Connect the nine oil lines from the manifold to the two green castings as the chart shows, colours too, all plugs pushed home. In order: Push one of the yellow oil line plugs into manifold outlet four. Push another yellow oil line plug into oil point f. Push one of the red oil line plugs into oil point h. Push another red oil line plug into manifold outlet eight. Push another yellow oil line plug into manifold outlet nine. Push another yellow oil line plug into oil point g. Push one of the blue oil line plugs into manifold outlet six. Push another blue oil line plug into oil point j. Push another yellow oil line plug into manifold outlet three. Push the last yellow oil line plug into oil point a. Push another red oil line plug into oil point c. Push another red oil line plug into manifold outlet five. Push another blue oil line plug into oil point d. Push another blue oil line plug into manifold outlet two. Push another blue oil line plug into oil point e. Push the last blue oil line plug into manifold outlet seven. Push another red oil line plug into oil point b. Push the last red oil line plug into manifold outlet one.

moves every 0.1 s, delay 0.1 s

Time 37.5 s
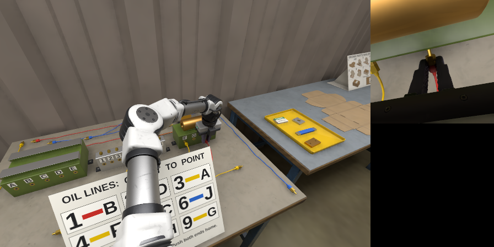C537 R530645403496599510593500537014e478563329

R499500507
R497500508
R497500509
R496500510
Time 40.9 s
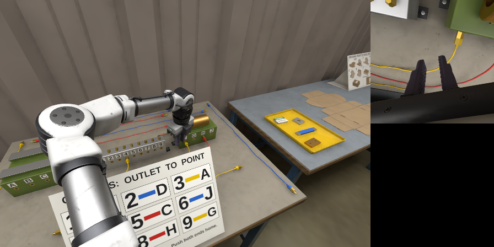C537 R494630380494600506565499576022e442552308

R457500468498485499500e464504466
R458500468499485499500e465506464
R458501468499484499500e470499462
R458500468499484499500
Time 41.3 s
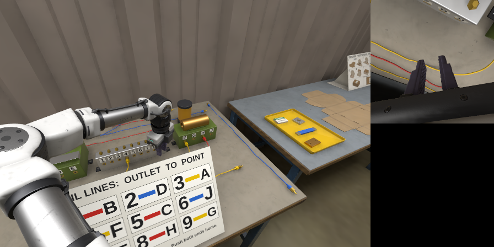C537 R473630364495600503542499591022e427552292

R458500467499485499500
R458500467499485499500
R458500468499485499500e478508457
R458500468499485499500e480510456
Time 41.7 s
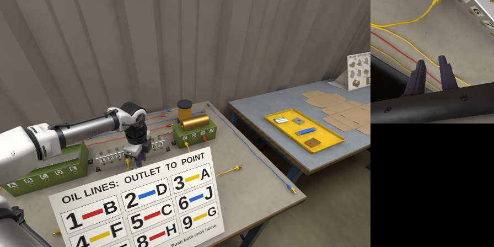C537 R457629352495600502523500597022e417553273

R458501468499484499500e485505457
R458501468500484499500e489499455
R458501468500485499500e492499456
R458502468499485499500e494501458
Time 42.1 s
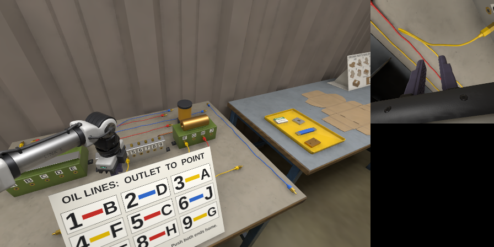C537 R436630336497600500497500600022e412554254

R458504469499484499500e497500461
R458507469500484499500e499500461
R459509469500485499500
R461513470500485499500
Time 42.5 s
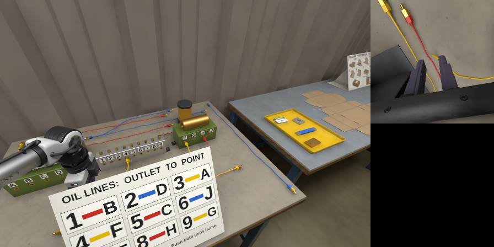C537 R420632325499600500476500597022e411555237

R464518473500486499500
R474519480500491500500e500509482
R485516488500496500500e500505491
R494510495
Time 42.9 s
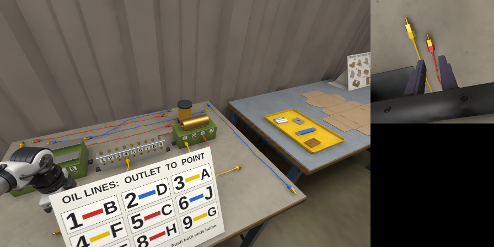C537 R409640316500600500463500593022e411559228

hold
hold
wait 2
R499509500500500501500
R498518500
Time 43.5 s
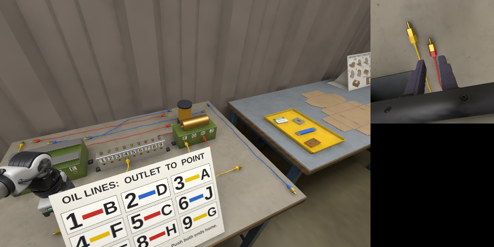C537 R408641315500600500463500593022e410560228

R499525501499499501500
R499528501499499502500
R499523500
R500515500e499505502
